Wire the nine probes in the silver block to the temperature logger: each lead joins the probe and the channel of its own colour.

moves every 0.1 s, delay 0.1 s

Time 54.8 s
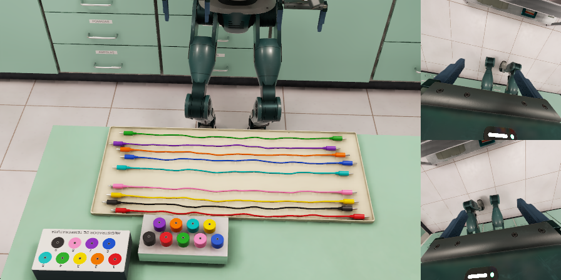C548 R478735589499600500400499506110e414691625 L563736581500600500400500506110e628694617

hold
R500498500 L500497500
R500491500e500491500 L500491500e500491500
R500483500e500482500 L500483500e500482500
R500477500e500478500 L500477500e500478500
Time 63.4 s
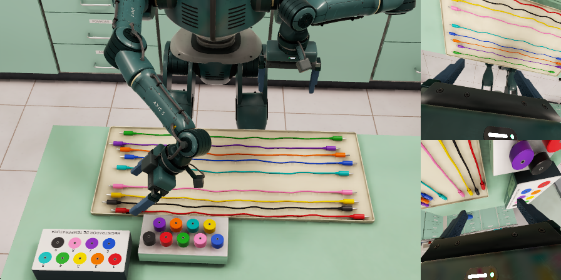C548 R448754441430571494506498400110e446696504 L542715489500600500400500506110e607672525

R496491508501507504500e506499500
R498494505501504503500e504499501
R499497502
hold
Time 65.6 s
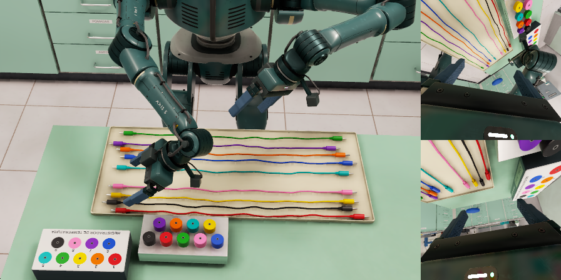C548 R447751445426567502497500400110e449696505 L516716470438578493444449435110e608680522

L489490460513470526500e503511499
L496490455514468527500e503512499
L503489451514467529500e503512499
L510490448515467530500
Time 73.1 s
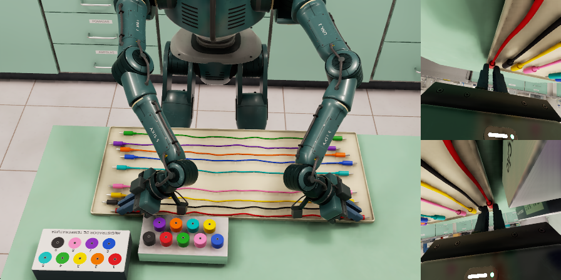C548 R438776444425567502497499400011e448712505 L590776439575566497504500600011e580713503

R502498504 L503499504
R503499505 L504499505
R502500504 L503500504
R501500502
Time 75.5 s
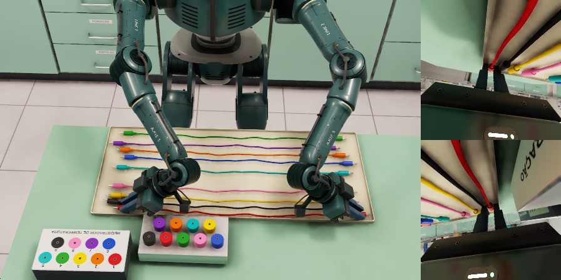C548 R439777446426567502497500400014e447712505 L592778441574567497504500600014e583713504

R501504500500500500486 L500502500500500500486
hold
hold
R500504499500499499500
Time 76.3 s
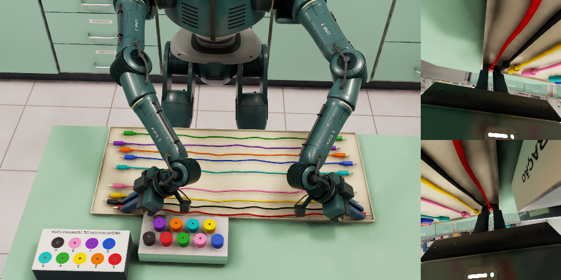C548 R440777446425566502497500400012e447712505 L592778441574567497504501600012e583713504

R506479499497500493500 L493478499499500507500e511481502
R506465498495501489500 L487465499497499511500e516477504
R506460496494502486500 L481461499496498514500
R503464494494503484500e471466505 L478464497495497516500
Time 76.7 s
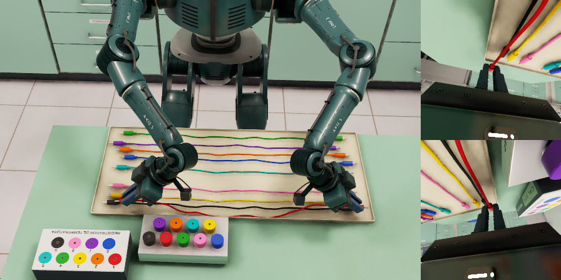C548 R442767445434575499496495400012e440702504 L587767441566575495503504600012e587706505

R499470492493504483500e471473506 L476471496495496517500
R497474492492504483500e469481507 L476476495495496518500
R496476491492504483500e471486507 L475477494494497518500
R496476491493504483500e473487509 L475478494494497517500
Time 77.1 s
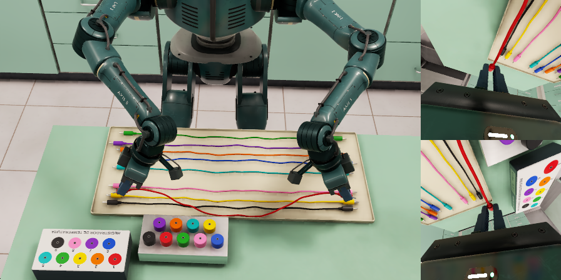C548 R442754442455589492488485402012e427691507 L577754439544589491496512599012e592699507

R495476491492504483500 L475478494494496517500
R494478490492505484500 L473479493494495517500
R492480489492506484500 L472480492494495517500
R489481488492507484500 L470482491494494517500
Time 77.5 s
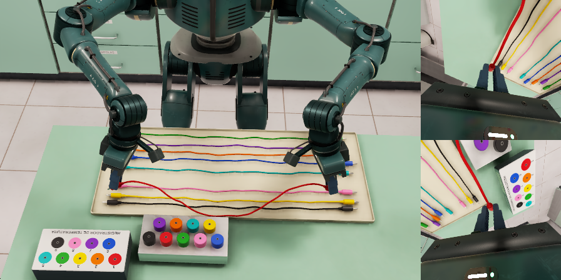C548 R439744438477596484477478405012e415686511 L565744436521597485485519597012e594697508

R488482488492507484500 L469484491494493516500
R485484487493508485500 L467486490494493515500
R483487486493509485500 L466488488494492515500
R481489486493510485500 L466489487495491515500
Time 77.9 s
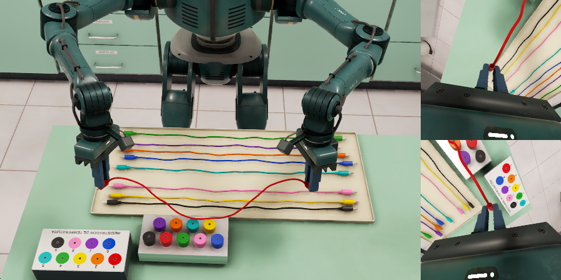C548 R433736432498596474460475412012e406686515 L551737432499597477471522593012e592696507

R479490486493511486500 L465491487495491515500e490500495
R478492485493512487500 L464493486494490514500e490500496
R476494485493512487500e489505505 L463494485494489514500
R474496484494513487500e491505505 L462495485495489514500
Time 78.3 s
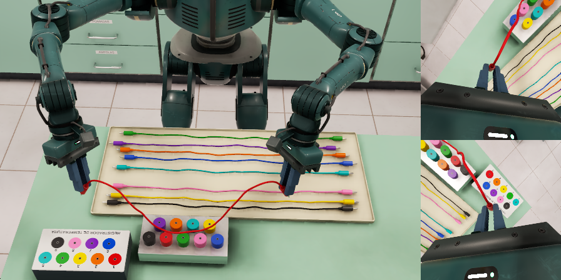C548 R424732426513592463441477423012e400689518 L536733426482593468452521585012e587697505

R474496484494513487500e493505503 L462496485496489513500
R477499484494513487500e494509503 L461498484496488513500
R479500484494513488500 L458499484495488514500
R485502484495514488500 L455502487495488513500
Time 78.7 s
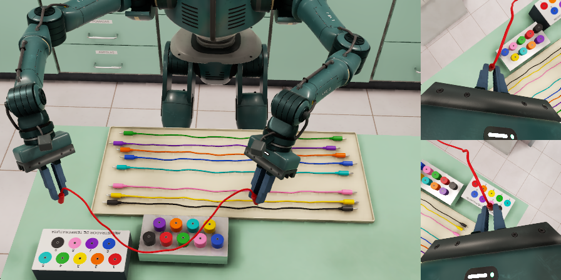C548 R413731419522584451423484438012e396692520 L518732419470586458434513574012e579699502

R494506484495514489500 L454507491495488511500
R509514485496514490500 L453513495496488509500
R524521487497514492500 L453518499498489508500
R536525490498512495500 L457521504499490506500
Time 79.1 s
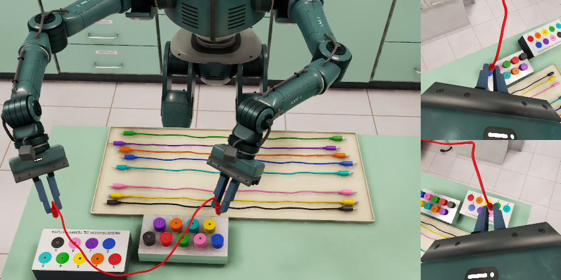C548 R413735412523577441410494457012e396696520 L498736415465578447421506560012e569703500

R543526493499509497500 L461524507499492504500
R545528494500508497500e516501490 L462524508499493503500e472509499
R544527494500509497500e520501488 L463524507499493502500e470506501
R536521495499508498500 L469519506499494502500
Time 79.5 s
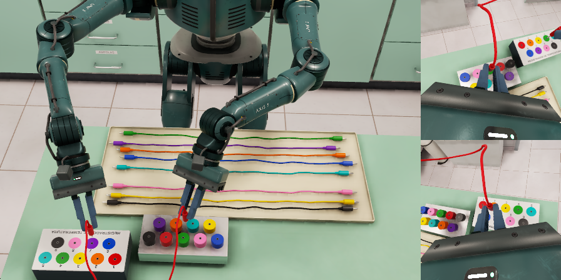C548 R432747409518575436404498470012e401699516 L480746418468575442413501550012e557708499

R527516497500505499500 L478514505500495502500
R514508499500502499500 L488507503
hold
R499500500
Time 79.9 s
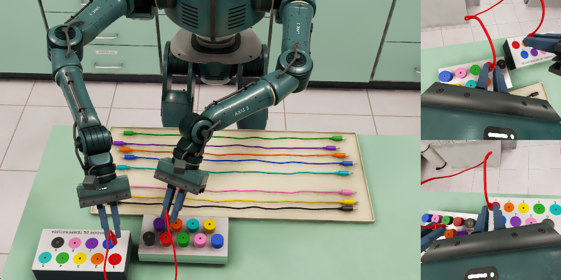C548 R442753408516574435403500477012e407700513 L472751420470574440411499545012e547710500

R500500500
hold
R500500500
L500500500
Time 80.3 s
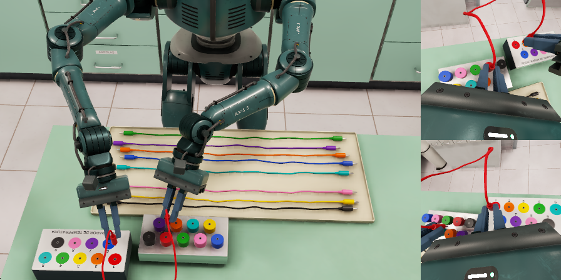C548 R442753408516574435403500476012e407700513 L472751420469574441411499545012e547710500

hold
hold
hold
hold
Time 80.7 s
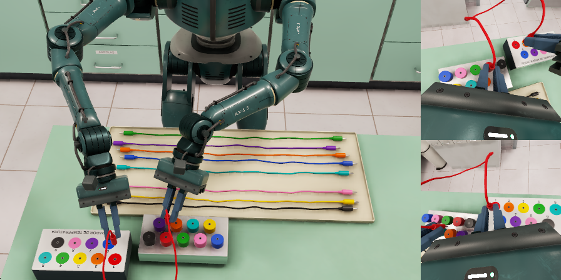C548 R442753408516574435403500476012e407700513 L472751420470574440411499545012e547710500

R499510495500501501500 L498507496
R498518491 L496514492
R498519490 L495516492
R498513493 L496512494499500500500
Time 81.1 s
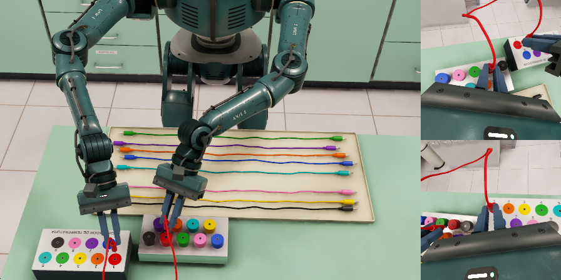C548 R441758405515574435403499477012e410703511 L471756418469575441411499545012e545711500

R500506496 L498506497
hold
L500500500
hold
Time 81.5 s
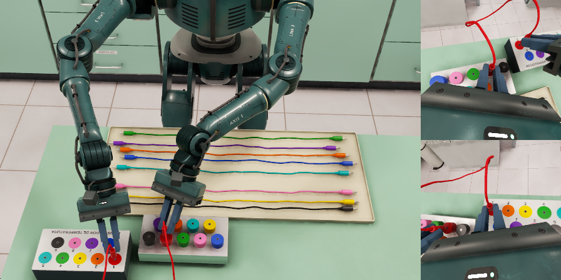C548 R441761403514574435403499477012e413706510 L470758416470574440411500545012e541713501

hold
hold
hold
hold
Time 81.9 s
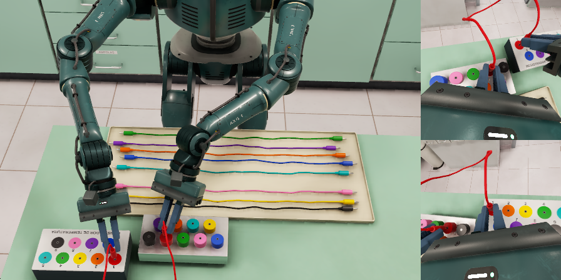C548 R441760404514574435403499477012e413706510 L470758416470574440411500545012e541713501

hold
hold
hold
hold
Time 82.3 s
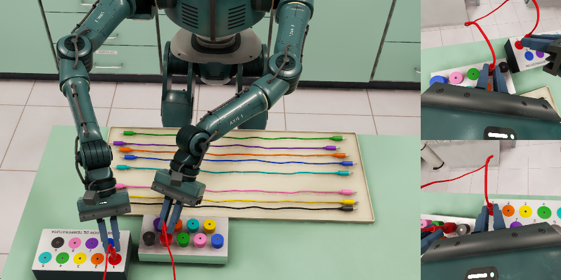C548 R441760404514574435403499477012e413706510 L470758416470574440411500545012e541713501

hold
hold
hold
R499500501497500500500
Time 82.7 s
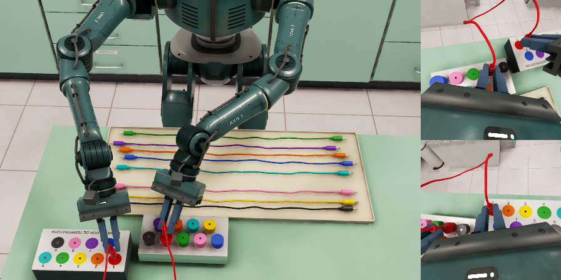C548 R441760404514574435403499477012e413706510 L470758416470574440411500545012e541713501

R499501502495500499500 L501501500499499501500
R499502502 L501502500
R500504501 L500504500
R500505500 L500505500
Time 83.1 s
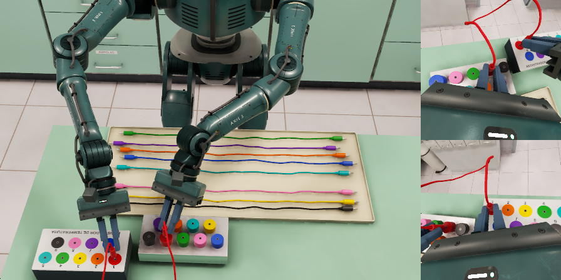C548 R441761404515571431403499477012e410706512 L470758417469573439410499544012e542714501

R500505500 L500505500
R500505500 L500504500
hold
hold
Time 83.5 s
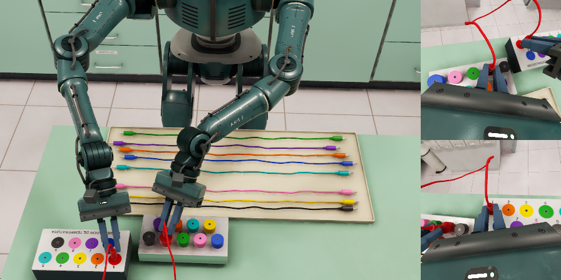C548 R441762404515571431403499477012e410707511 L470759417469573439410500544012e542714501

hold
R500508501 L500507500
R500513501 L500512501501501499500
R500515501502500501500 L500515501502500499500
R499519502 L500518502503500499500
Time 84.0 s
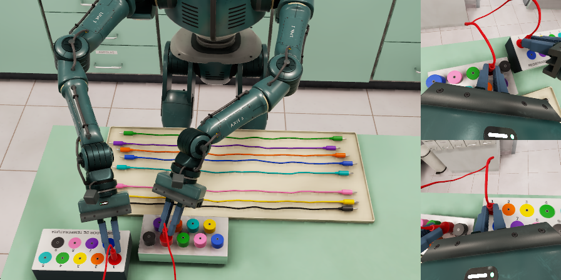C548 R441763404515570430403499477012e410708511 L470761417469572438411500545012e542715501

R499520502504499501500 L500518502
R499519503 L501518503
R499518503 L501519503504500498500
R499517503 L501518502
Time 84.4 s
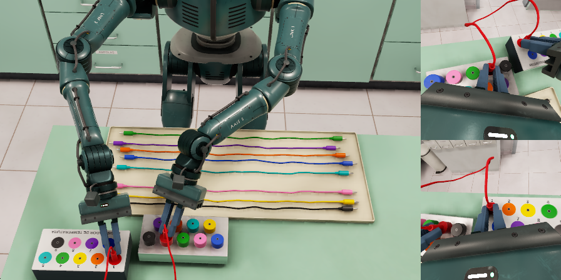C548 R441764404516570430403498477012e411709511 L470762417469572438411500545012e542716502

R499511502504500501500e502498499 L500512502504500498500
R500505502503500501500 L500506501503500499500
R500501501 L500502501
R500498501502500500500 L500499501
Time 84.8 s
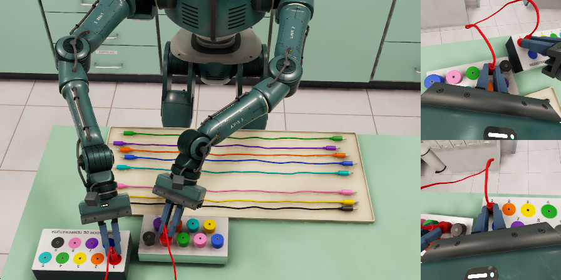C548 R441765404515570431403498477012e411708511 L470762417469573439411500545012e542716501

R500497501 L500498501501500500500
R500497501500500500500
hold
hold
hold
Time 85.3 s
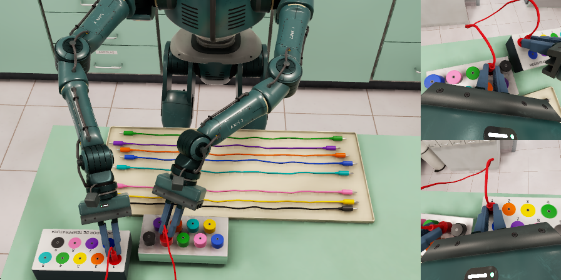C548 R441764404515571432403498477012e411708511 L470762416469573440411499545012e542716501

hold
R500499501 L499500501
R500501501500500500510 L499501501500500500510
R500502501500500500506 L500502501500500500506
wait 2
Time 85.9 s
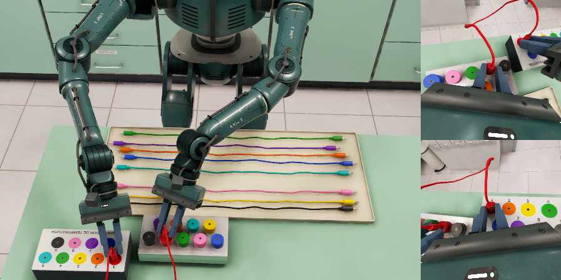C548 R441765404515571432403498477020e411708511 L470762417469573440411499545021e541716502

R500498501 L501499501
R498491508501499501500 L504492507501501498500
R496483517503497504500 L508482515502502496500e520487495
R493474527505496506500 L513473524504504494500e528479494
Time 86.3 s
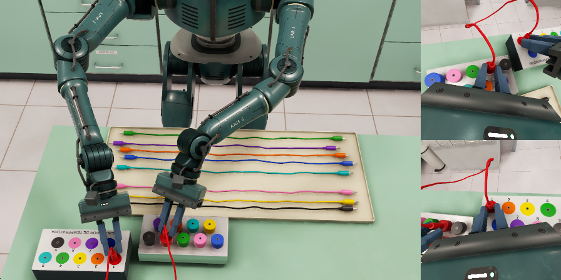C548 R440764406515572432403498476018e409706512 L471761418470574440411500545018e544715501

R493469534506494507500 L516468529505505492500
R496473533508492510500 L518472526505505492500
R500482527510491512505e495478506 L521480520505505492505
R504491520510491512500 L529488515507506490500
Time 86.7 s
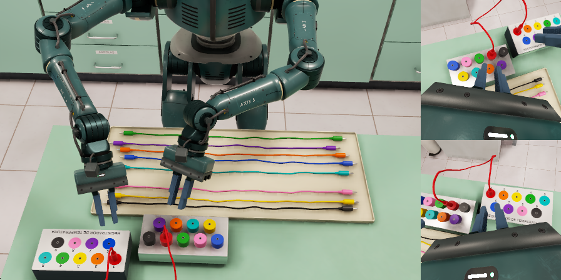C548 R438752419512579440406490468018e399696518 L477748429474580446414506551018e555706499

R505495516509492511500 L536492512508508488500
R505498513509492510500 L540497509509509486500
R506499511509492510500 L542501507509508486500
R507501510509492511500 L542503505509508486500
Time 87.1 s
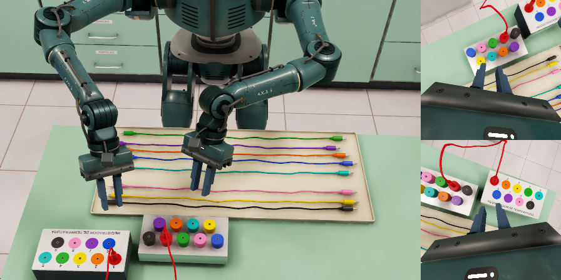C548 R440749426505588453414480454023e401690517 L492745435484589458423515562023e564702499

R508502510510491512500 L542503505508508486500e513491502
R508503510510491512500 L542503504508508487500e514491503
R508504510510491512500 L541504504508508487500
R508505510510491512500 L541505505509508487500
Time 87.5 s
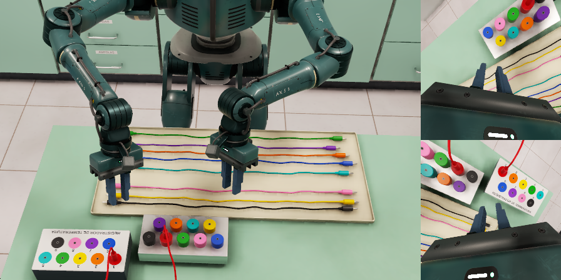C548 R443749431494594466425473440023e409688513 L511746437498595470435521573023e570698500

R508505509510491512500e523495492 L541505504508508487500
R507506509510491512500 L541507504508508487500
R507507509510491512500 L542508504508508486500
R507509510510491512500 L541509504508508486500
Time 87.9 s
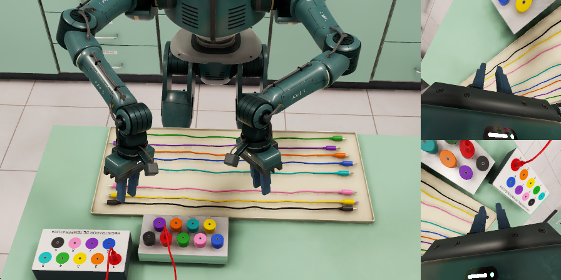C548 R446751435480596479439471426023e419687509 L529748439514597481449523583023e575697501

R507509510510491513500 L541509504508508487500
R508509509510491513500 L541511504508508487500
R508510509509491512500 L541512504508508487500e509500503
R507512509509491512500 L541513504508508487500e510500504
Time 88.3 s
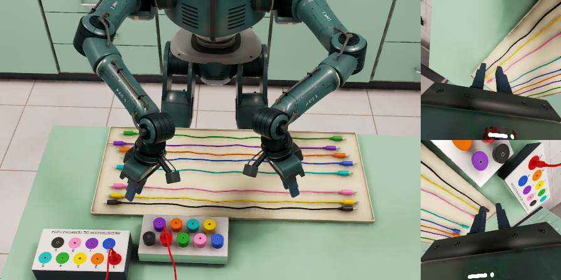C548 R450755439464593490456473414023e430690506 L547753440532594490465522591023e579698502

R507512508510491512500 L541513503507508487500e508502502
R507513508510491512500 L541515503507508487500
R507514508510491512500 L541515503508508487500
R507514509510491512500 L541515504508508486500
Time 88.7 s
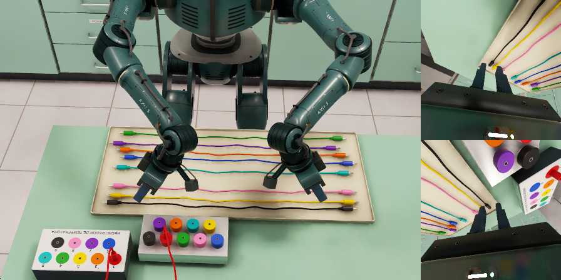C548 R453760442449586497473480406023e441695505 L565759442549587495480516597023e583699504

R508514508510491512500 L541516503508508486500
R507514508510491512500 L540516503508508487500
R507513508509491512500 L539514503507507488500
R506510506507493510500 L533512502506506490500
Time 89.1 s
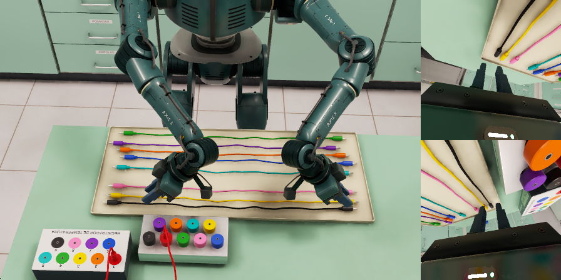C548 R456767446434575502488492401023e453703505 L583766443566575498495506600023e586703505

R505507504506494507500 L524509501505505492500e502501502
R502504502 L512504500e499499499
L503501500500501499500
R500500500500500500500
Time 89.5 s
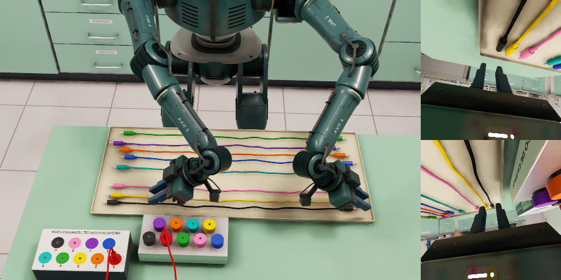C548 R458770448426567502497500400023e460708507 L594770444574567499502500600023e588704505

hold
hold
B499495500
B499488500
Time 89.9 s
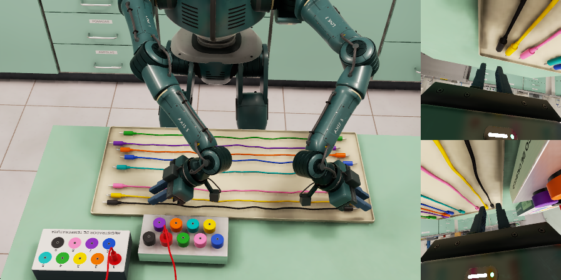C548 R458770448426567502498500400023e460709507 L594770444574567498503500600023e588704505

B499480500
B499474500
B498471500
B498472500
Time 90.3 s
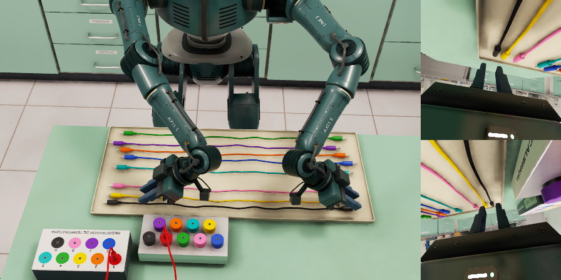C548 R450770449426567502498500400023e452709507 L587770445574567498503500600023e580704506

B499477500
B500484500
B500492500
R501500500
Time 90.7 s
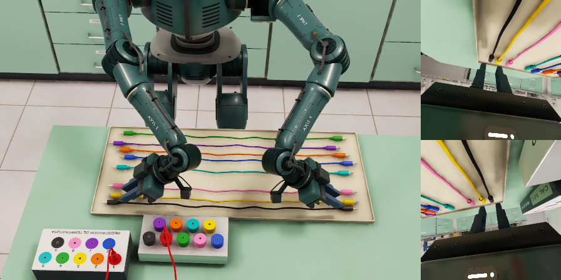C548 R440770450426567502497500400023e442709508 L576770446574567498503500600023e570704507

hold
hold
hold
hold
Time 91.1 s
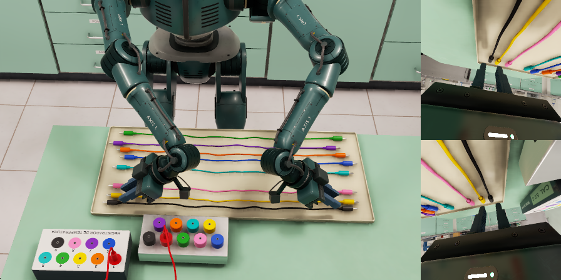C548 R440770450426567502498500400023e442709508 L576770446574567498503500600023e570704507

R495503500500500500494 L505503499500500500494
R489506499 L511506498
R485510498500499500500e485504498 L515509498500499500500
R484512498e486507498 L516511498
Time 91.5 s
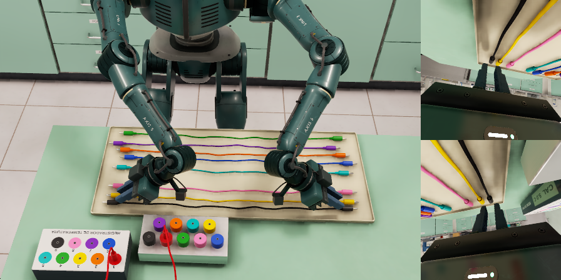C548 R436772450426567502498500400017e440709508 L579771445574567498502500600017e570705508

R488512499 L512512499
R494511499 L507512500
R498509500 L503510499
R500508500 L500508499
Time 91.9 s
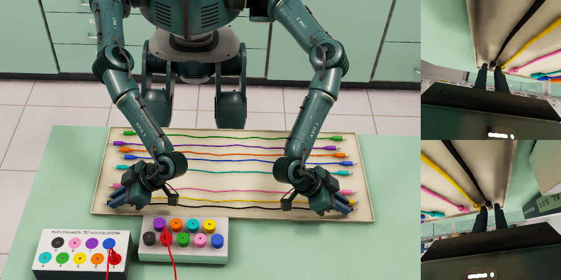C548 R432777449426567501498500400017e436712508 L583776445574567499502500600017e571708508

R500505500 L499505500
hold
hold
R500501500500500500483 L500502500500499500483
